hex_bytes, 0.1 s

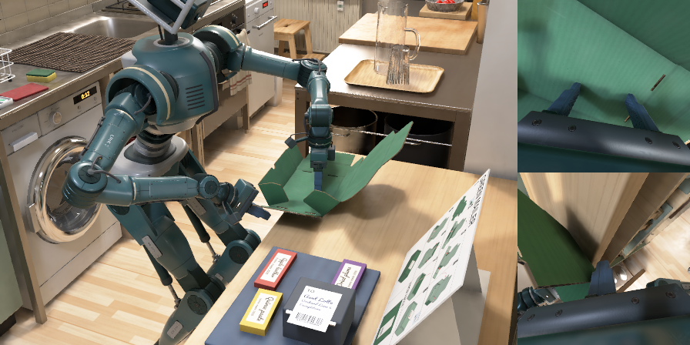R -4 871 1378, 72 62 31, -57 79 -24, 0. L 155 867 1547, 0 100 0, 13 0 99, 79. Base. Camera 1682, -1 47 88, 100 2 0

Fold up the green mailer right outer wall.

7EC74E7C583479E756FFF80080080080080080046C800800800
